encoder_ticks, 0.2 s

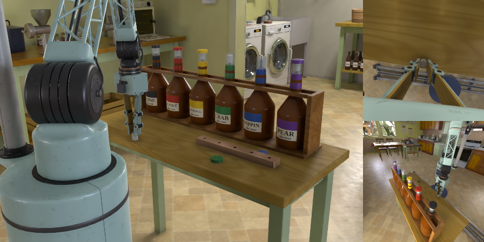R joints -39 44 117 0 20 38, 560 429 46, 0 0 -100, 3 -100 0, 24. Torso joints 148. Camera -404 -779 586, 68 66 -32, 69 -73 -3
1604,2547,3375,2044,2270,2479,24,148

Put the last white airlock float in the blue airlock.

1606,2543,3375,2044,2274,2477,21,148
